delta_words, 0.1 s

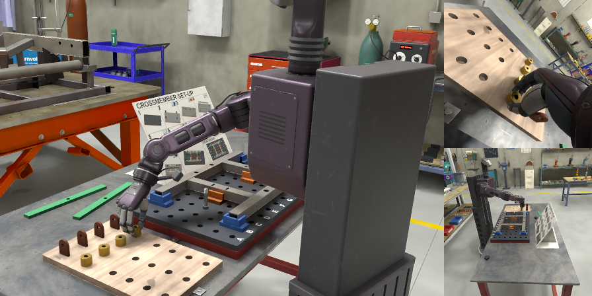R -201 566 1080, -1 100 0, -54 0 -84, 19, tips 13 23 104, 20 55 105, 6 53 105, -9 34 54, -18 33 49. Base. Camera 588, 1 31 95, 100 -3 0

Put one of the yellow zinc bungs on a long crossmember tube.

R up 19 close 16t501515495i499492498m499492497r500500498l501500498 B500500500
